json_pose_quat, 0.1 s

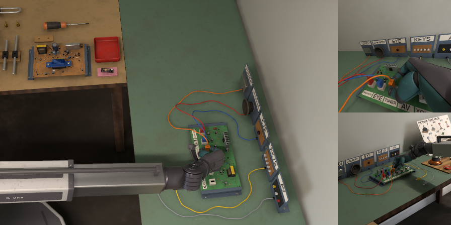R 880 -138 59, 23 70 -68, 94 -34 -2, 0, tips 15 32 121, 16 61 122, 7 33 71, -8 29 64, -17 31 57. Base. Camera 333 -633 1396, 31 44 -84, 88 -48 7
{"arm": {"position": [0.880, -0.138, 0.059], "rotation": [0.239, -0.752, -0.524, -0.321], "gripper": 0.000, "thumb": [0.015, 0.032, 0.121], "index": [0.016, 0.061, 0.122], "middle": [0.007, 0.033, 0.071], "ring": [-0.008, 0.029, 0.064], "little": [-0.017, 0.031, 0.057]}, "base": [0.000, 0.000, 0.000]}

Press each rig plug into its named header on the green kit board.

{"arm": {"position": [0.880, -0.138, 0.057], "thumb": [0.015, 0.039, 0.119], "index": [0.017, 0.056, 0.121], "ring": [-0.008, 0.029, 0.063], "little": [-0.017, 0.031, 0.058]}}
